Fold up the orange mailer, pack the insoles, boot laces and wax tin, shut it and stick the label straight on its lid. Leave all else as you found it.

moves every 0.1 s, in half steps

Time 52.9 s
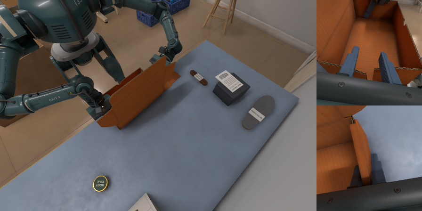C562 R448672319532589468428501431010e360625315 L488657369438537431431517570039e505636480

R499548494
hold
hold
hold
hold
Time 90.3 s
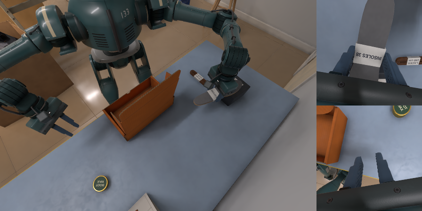C562 R424637298540591485464500407026e338609337 L560644344500600501459499591051e571609416

B460465567
B460465568
B463467565
B467471558
B473477547
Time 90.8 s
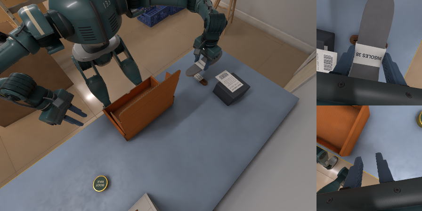C562 R430637308542591495488500401026e337609325 L551643385500600500438500579051e545609458

B481485532
B491493516
hold
hold
hold
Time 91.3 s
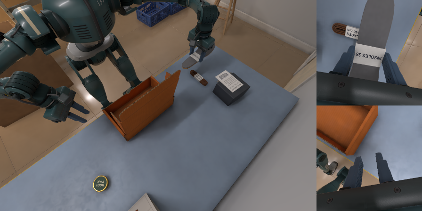C562 R432637311542591497494500400026e338609322 L547644395500600500434500575051e537609467

hold
hold
L469500491
L436502481e500496490
L410502469e501486483
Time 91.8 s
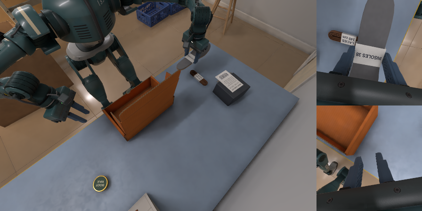C562 R432637311542591497494500400026e338609322 L538644392500600500434500575051e537608466

L398502462
L399504458
L407504457
L411502455e494480442
L414502451e489476439
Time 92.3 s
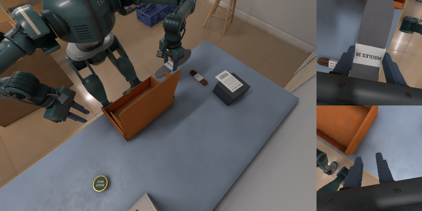C562 R432637311542591497494500400026e338609322 L513645381500600501434500575051e536606453

L419502448e485488431
L422502447499502502500e479498429
L427502447e474498429
L429502445
L430502444
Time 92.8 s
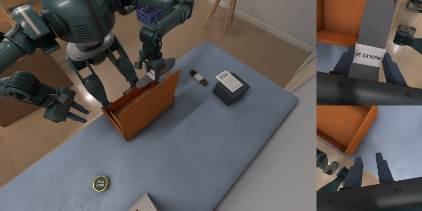C562 R432637311542591497494500400026e338609322 L492645367500600501434499575051e530604433

L431502442
L432502438
L431502432498500499500
L431502432
L434500432e437490434
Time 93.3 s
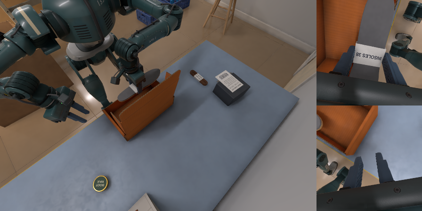C562 R432637311542591497494500400026e338609322 L473646350500600501434500575051e516604413

L442500438e438488442
L452502448e449492458
L473502469
hold
hold
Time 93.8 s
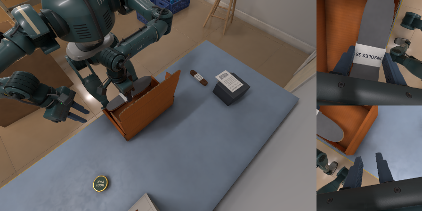C562 R432637311542591497494500400026e337608322 L465646341500600500434500575051e505602404

hold
hold
hold
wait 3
L519516485500498500500
L537536468
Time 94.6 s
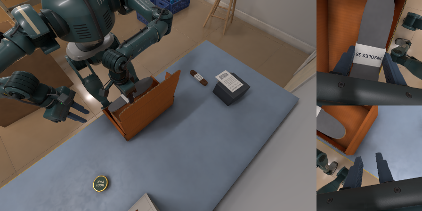C562 R432637311542590497494500400026e337608322 L468648339500600500434500575051e505603404

L540560465
L530574470
L516580482
L507576490
L502562497
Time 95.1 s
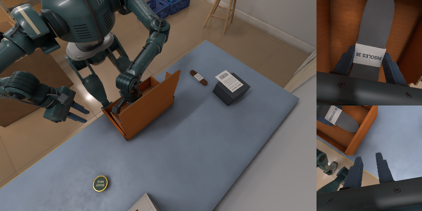C562 R432637311542591497494500400026e337608322 L473668333500600500434500575051e502612402

L501544498
L500522500
L500506500500500500513
hold
hold
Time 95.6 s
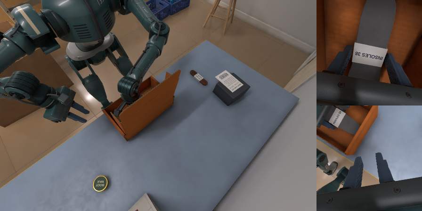C562 R432637311542591497494500400026e337608322 L473672333500600500434500575064e502615403

hold
L500500500500500500511
hold
hold
hold
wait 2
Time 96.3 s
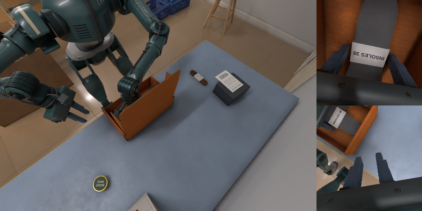C562 R432637311542591497494500400026e337608322 L473672333500600500434500575075e502615403

L499466502
L496432505e508460499
L488408516500498500500e513450503
L482404529e518450509
L493410545500492500500
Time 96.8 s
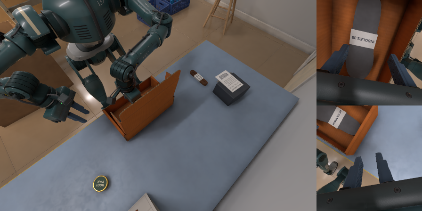C562 R432637311542591497494500400026e338609322 L471652337500600500433500574075e505606404

L514424561500486500497
L538436575500476500500
L554446584502470501497e568474570
L561464585502464501500e566466578
L563482579502462501500e559474581
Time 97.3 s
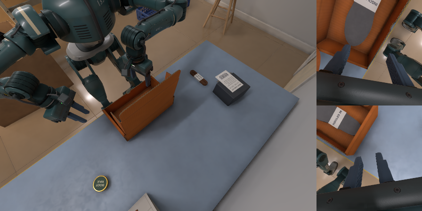C562 R432636311543590497494500400026e338609322 L481638356500600499418501557069e520598419

L567502574502458501500e552494580
L570514566502456501497
L573526559500456500500
L575534550501456498497
L578538543503456500500
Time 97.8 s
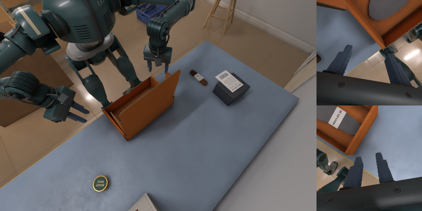C562 R432637311542590497494500400026e338609322 L502644374500600500401500517063e532600440

L582540538500456500497
L592540535500452500500
L600540534501448498497e512510557
L611534530501446498500
L618524527500446500500
